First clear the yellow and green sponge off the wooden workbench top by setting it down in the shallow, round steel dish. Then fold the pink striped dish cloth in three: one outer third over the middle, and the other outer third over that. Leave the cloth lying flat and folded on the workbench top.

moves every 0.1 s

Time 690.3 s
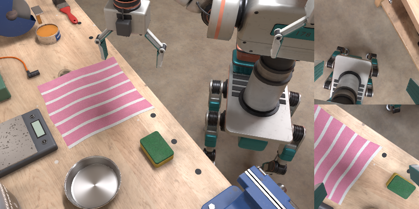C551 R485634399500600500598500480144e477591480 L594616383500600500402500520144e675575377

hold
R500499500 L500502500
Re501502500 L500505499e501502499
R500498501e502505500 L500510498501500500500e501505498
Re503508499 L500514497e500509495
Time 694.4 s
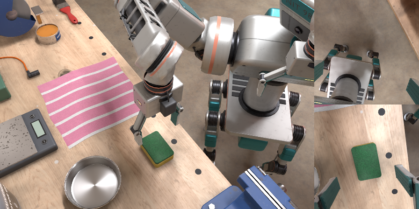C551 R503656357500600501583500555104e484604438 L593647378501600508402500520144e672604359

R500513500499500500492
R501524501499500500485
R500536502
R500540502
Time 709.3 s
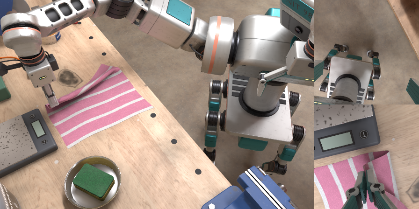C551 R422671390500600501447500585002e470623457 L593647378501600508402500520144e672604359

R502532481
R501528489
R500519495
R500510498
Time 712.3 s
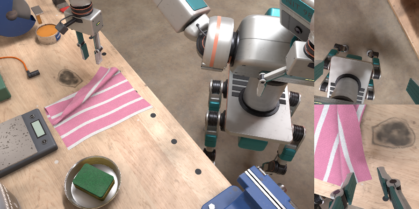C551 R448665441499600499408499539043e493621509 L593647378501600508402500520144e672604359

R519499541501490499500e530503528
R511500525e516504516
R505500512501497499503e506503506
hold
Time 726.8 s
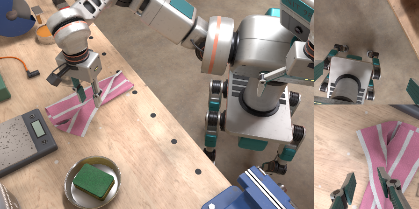C551 R451665388501600502406500533043e474618468 L593647378501600508402500520144e672604359

R482499451498485501500
R486499462498488501500
R492500476
hold
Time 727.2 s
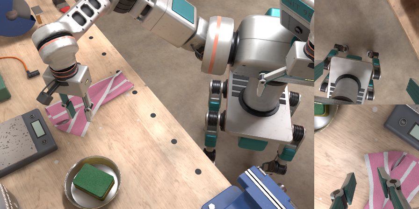C551 R447665375500600501402500520043e475614453 L593647378501600508402500520144e672604359

R498500496499499500500
hold
R500500500
hold
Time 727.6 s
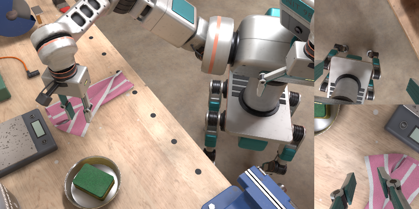C551 R447665375500600500402500520043e475614453 L593647378501600508402500520144e672604359

R500506500500500500490
R498517500e492513503
R497527499500501500481
R497531499
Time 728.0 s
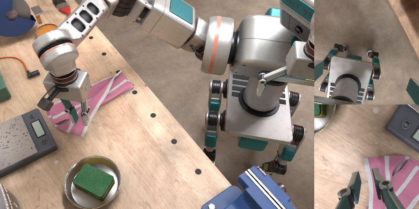C551 R446671375500600500402500520024e473618453 L593647378501600508402500520144e672604359

R498529499
R499527500
R500525500
R500524500
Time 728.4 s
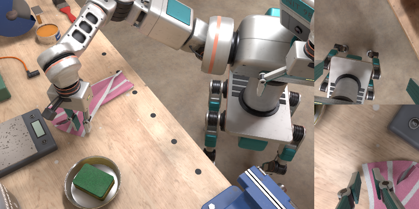C551 R446680375500600500402500521024e470623455 L593647378501600508402500520144e672604359

R500519500
hold
R499504501500500500494
R496503501
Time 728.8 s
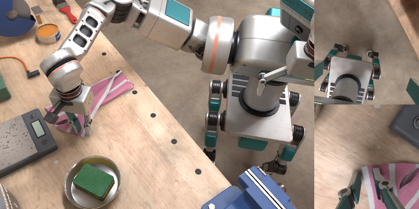C551 R446683375500600500402500521018e469625455 L593647378501600508402500520144e672604359

R493503501500500500489
R492502502
R493502502500500500494
R494502501500500500494
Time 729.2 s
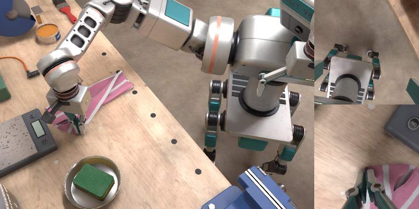C551 R444683375500600500402500521003e469626455 L593647378501600508402500520144e672604359

R496501501500500500495
hold
hold
hold
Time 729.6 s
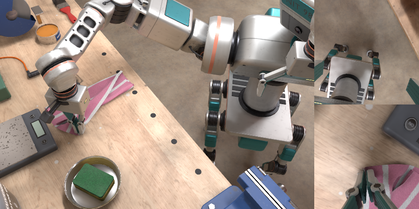C551 R443683375500600500402500521003e469626455 L593647378501600508402500520144e672604359

R499495500
R498485500
R498480500
hold
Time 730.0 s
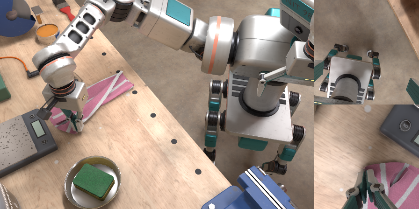C551 R442679375500600500402500521002e470623455 L593647378501600508402500520144e672604359

R500493500
hold
hold
hold
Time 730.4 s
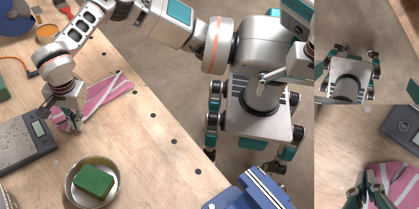C551 R442678375500600500402500521002e470622454 L593647378501600508402500520144e672604359

hold
hold
R493489504500507500500
R486477509500513500500e505491499
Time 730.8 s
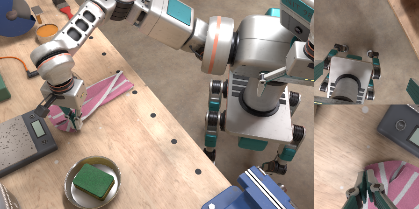C551 R442678376500600500403500522002e470622454 L593647378501600508402500520144e672604359

R478468516500518500500e506489499
R472470521501519500500
R467476524501520500500
R464482526501520500500
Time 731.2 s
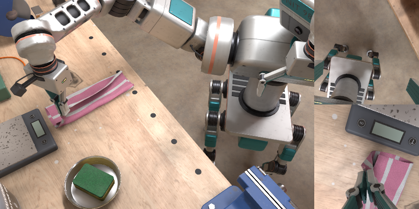C551 R433667382500600500410500543002e472618454 L593647378501600508402500520144e672604359

R463490529500520501500
R462497531500520501500
R463507531501520501500
R465515530501520500500
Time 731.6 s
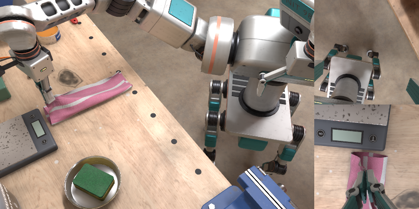C551 R418666393500600500424500565002e472619455 L593647378501600508402500520144e672604359

R471523526501520500500
R477529521500520501500
R485532515500519501500e488524514
R491531509500517501520
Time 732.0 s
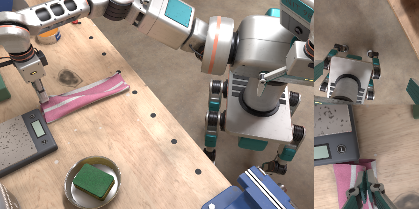C551 R411676400500600500442500581002e469625459 L593647378501600508402500520144e672604359

R496522504500511500500
hold
hold
R500498501
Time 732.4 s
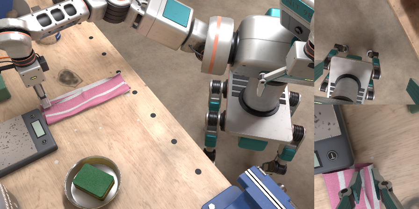C551 R410680401500600500447500585022e467629461 L593647378501600508402500520144e672604359

R499485503500500500503
R500469505500500500540
R507453507
R515446510501500500540
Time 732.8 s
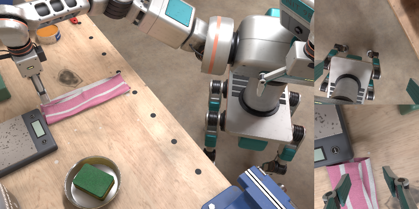C551 R410671402500600500448500585062e470624459 L593647378501600508402500520144e672604359

R524446511501500500540
R530451512500500500540e518474515
R530460511500500500540e515480517
R525470509500500500525
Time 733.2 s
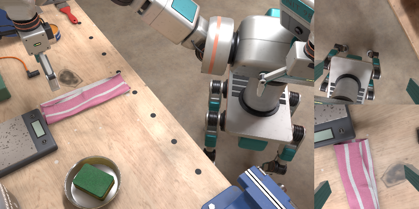C551 R420653406499600500448500585142e476614464 L593647378501600508402500520144e672604359

R515482505
hold
R502498501
hold
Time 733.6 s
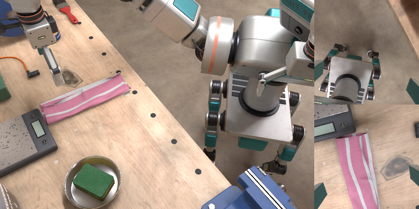C551 R423650407499600500448500585144e478612466 L593647378501600508402500520144e672604359

hold
hold
hold
hold
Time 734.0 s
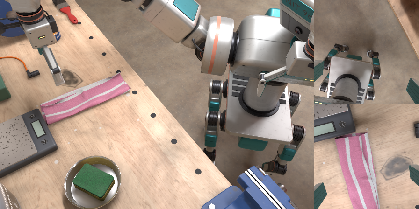C551 R423649407500600500448500585144e478612466 L593647378501600508402500520144e672604359

hold
hold
hold
hold
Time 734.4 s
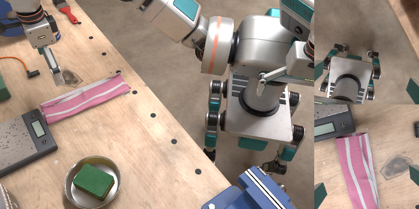C551 R423649407500600500448500585144e478612466 L593647378501600508402500520144e672604359

done
